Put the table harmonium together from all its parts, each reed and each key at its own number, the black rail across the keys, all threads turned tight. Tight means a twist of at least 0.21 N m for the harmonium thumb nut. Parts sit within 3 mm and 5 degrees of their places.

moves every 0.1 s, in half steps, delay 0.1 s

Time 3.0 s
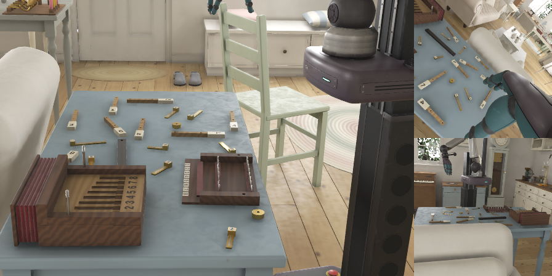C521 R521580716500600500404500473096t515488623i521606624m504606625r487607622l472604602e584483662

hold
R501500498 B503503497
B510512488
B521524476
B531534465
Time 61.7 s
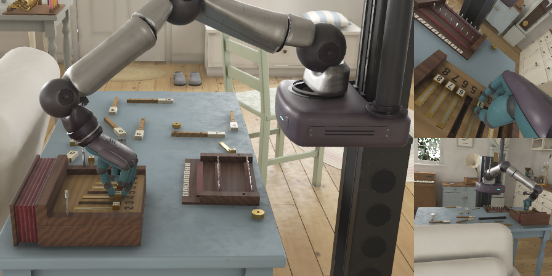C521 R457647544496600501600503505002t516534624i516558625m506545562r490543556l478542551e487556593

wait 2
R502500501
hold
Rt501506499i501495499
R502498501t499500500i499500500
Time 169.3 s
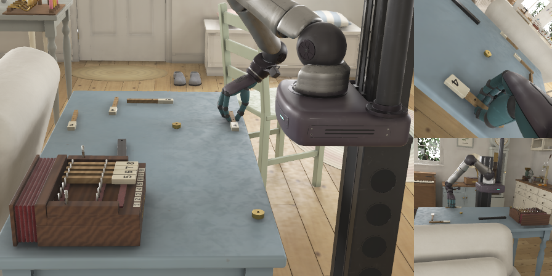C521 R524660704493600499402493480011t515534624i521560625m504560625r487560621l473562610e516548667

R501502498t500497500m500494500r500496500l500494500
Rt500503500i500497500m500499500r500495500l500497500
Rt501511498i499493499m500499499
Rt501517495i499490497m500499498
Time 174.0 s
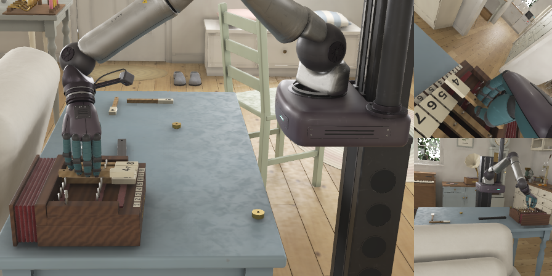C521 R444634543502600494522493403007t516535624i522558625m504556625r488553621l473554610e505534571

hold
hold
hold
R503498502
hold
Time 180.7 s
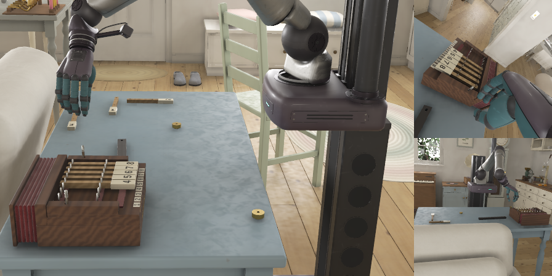C521 R431618596499600494491494401019t515530624i521564626m504564626r487565622l472566610e504524606

R456502674499558502500
R456504674500558500500
R456508674500558500500
R456510674500556500500
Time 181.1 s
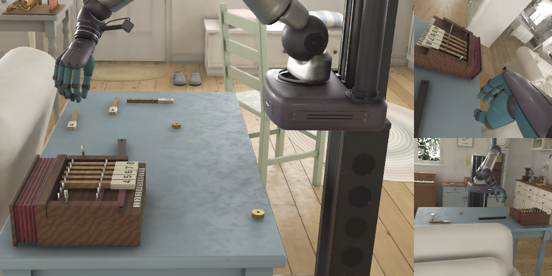C521 R423618622497600494461493408019t515530624i521564626m504564626r487565622l472566610e500524615

R456514674500556500500
R456520674500556500500
R455524672499558502500
R457532670499556502500
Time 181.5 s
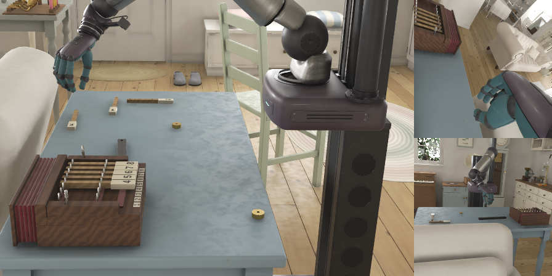C521 R416621648496600495436494423019t515530624i521564626m504564626r487565622l472566610e495529625

R455540669500556503500
R458550666502556501500
R458562661502554501500
R462580651502550501500
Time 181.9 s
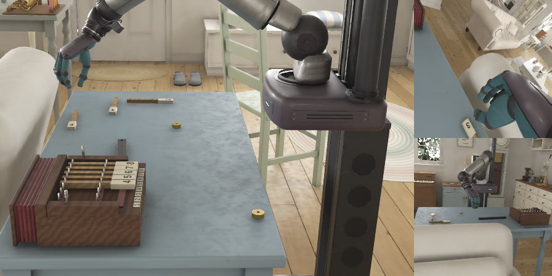C521 R409627673495600496416493445019t515530624i521564626m504564626r487565622l472566610e489537636

R464598638502546501500
R471614610499538502500
R479620581499528502500
R488606547
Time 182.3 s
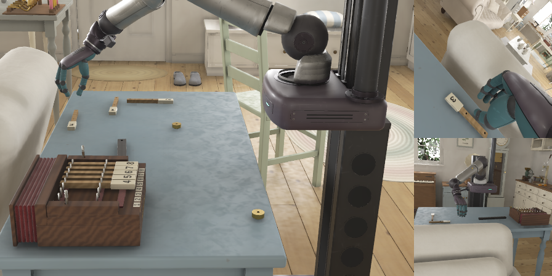C521 R404639692494600497407493465019t515530624i521564626m504564626r487565622l472566610e483550647

R494582523502508501500
R498550509502504501500
hold
hold
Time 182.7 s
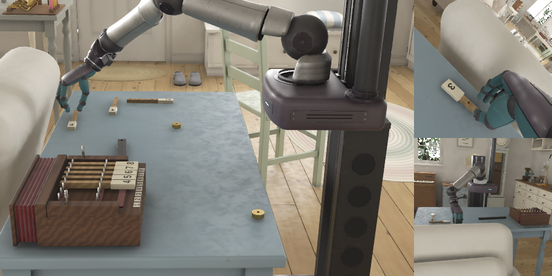C521 R402654699494600498404493472019t515530624i521564626m504564626r487565622l472566610e481561653

hold
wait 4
R501498496
R502498494
hold
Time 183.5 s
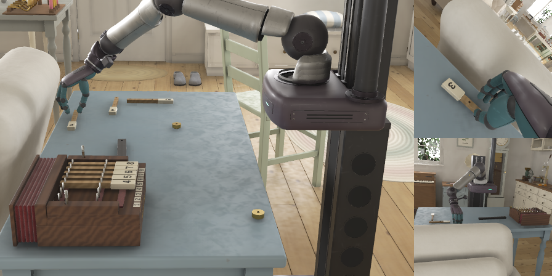C521 R402655699493600498404493472019t515530624i521564626m504564626r487565622l472566610e481562653

hold
hold
hold
R502508501
R503516502
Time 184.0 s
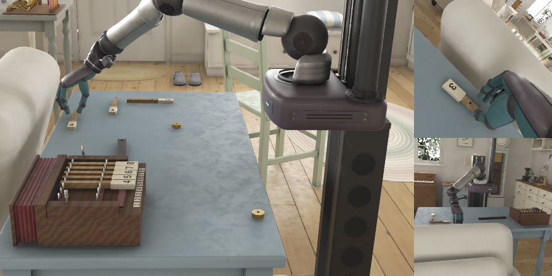C521 R402655698493600498404493472019t515530624i521564626m504564626r487565622l472566610e481561652

R503526502
R503528502t500501500i500498500m500499500r500496500l500497500
R503524500t501505499i500496499m500498499
R501518498t500503500m500497499
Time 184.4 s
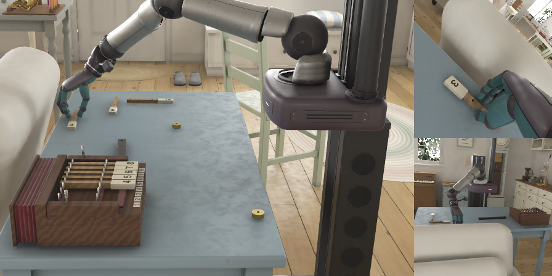C521 R402659698493600498404493472018t515530624i521564626m504563626r487563622l472565610e481564653

R501512498t501505499i500496499
Rt500502500i500496500m500496500r500495500l500494500
Rt500503501m500496501
Rt500497500i500502500r500495500l500494500
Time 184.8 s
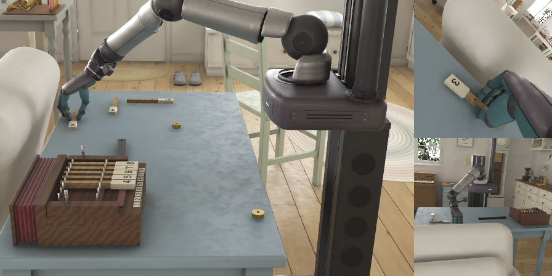C521 R402661698493600498404493472011t515534624i521560625m504560625r487559622l472561610e480565654

Rt500497500m500495500r500494500l500494500
R503502500t500501500i500499500m500499500r500496500l500497500
Rt500509498i500495499m500498498
Rt501515496i500491498m500498498
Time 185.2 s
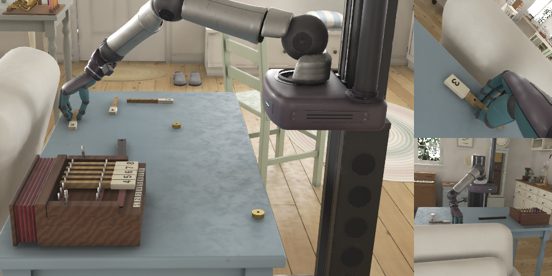C521 R402660698493600498404493472010t515533624i521560625m504557626r487553622l472554610e480565654

Rt501519494i500491497m500496498r501498499
R501498498t501517494
R501484498i499491497
R502464497r500497498
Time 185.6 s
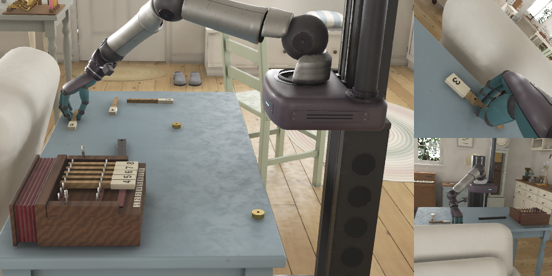C521 R402661698493600498404493472007t516536624i521559625m504557625r488554622l472555610e480565654

R505428484502496501500
R510398465502490501500i500490497
R519382428502480501500
R531386394500472500500
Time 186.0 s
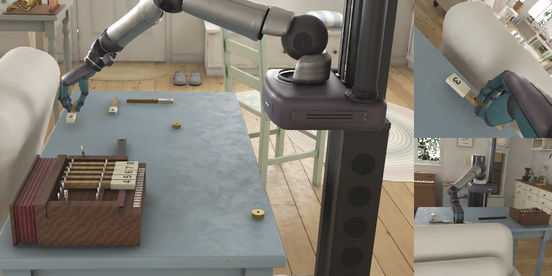C521 R403651696493600498405493469007t516536624i521560626m504557625r487553621l472555610e481559651

R538402362500464500500
R544418346498458499500
R547436335500454497500
R547448328500454497500
